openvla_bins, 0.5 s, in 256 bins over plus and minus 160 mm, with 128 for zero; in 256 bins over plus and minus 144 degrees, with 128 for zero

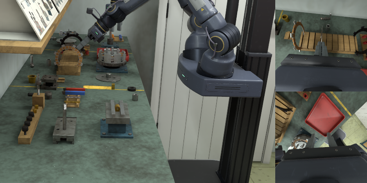R -108 -311 1942, -7 94 33, 65 -21 73, 40. L -260 -200 1756, -75 65 15, -9 -33 94, 1. Base. Camera 507, 7 -94 -33

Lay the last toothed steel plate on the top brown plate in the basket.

128 128 128 128 128 128 94 156 88 117 128 128 128 0 128 128 128
